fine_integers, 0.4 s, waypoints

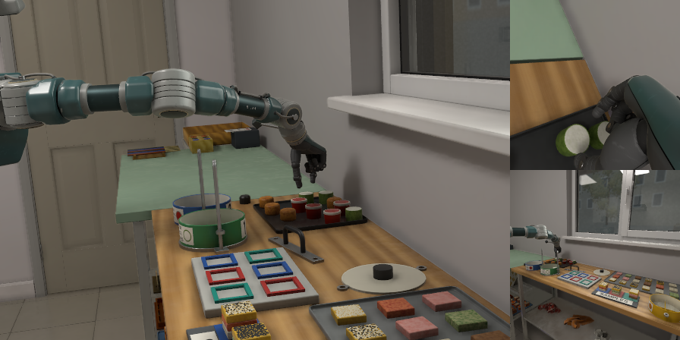R 667 -496 908, -1 0 -100, 100 4 -1, 31, tips 15 15 124, 15 78 125, 6 43 74, -10 40 66, -21 39 59. Base. Camera -722 -1538 1272, 74 65 -18, 65 -76 -7
66703,-49579,90779,-21758,-22620,68,3112,1490,1475,12401,1522,7826,12521,621,4348,7411,-974,4015,6602,-2136,3923,5929,0,0,0

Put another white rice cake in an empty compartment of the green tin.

66490,-49529,89980,-21882,-22540,52,3085,1555,1500,12398,1524,7842,12523,621,4353,7366,-975,4014,6613,-2126,3942,5908,-1,1,1
